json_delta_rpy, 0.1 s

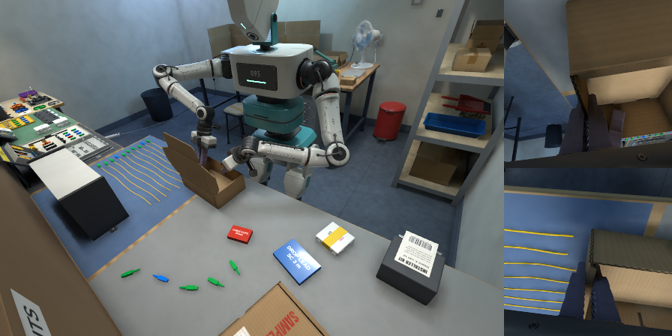R 425 -153 36, 38 -3 -93, 8 100 0, 8. L 380 -37 45, -4 -70 -72, 100 -8 2, 3. Base. Camera 900 610 660, -58 -54 -60, -62 78 -11

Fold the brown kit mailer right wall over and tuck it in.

{"right": {"position": {"x": 10.0, "y": 0.0, "z": 3.0}, "grip": 0.00}, "left": {"position": {"x": 9.0, "y": -1.0, "z": 2.0}, "grip": 0.00}}
